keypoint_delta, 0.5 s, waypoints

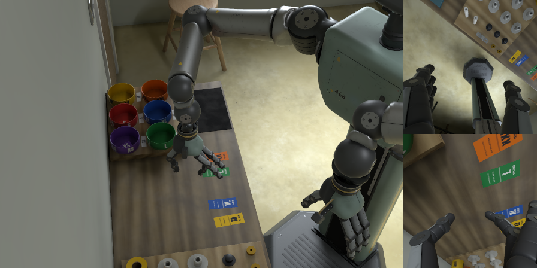R -38 1277 1004, 0 99 -12, 99 -2 -17, 58, tips 0 -39 145, 23 102 129, 0 37 147, -23 102 129. L 292 988 623, 0 100 0, -65 0 76, 126, tips 0 76 145, 23 -74 147, 0 -74 147, -23 -74 147. Base. Camera 2172, 0 74 67, 100 0 0

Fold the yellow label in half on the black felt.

R591520381499500499508502556t500500500m500500500r500500500 L500501499501499500501500500 B500500500
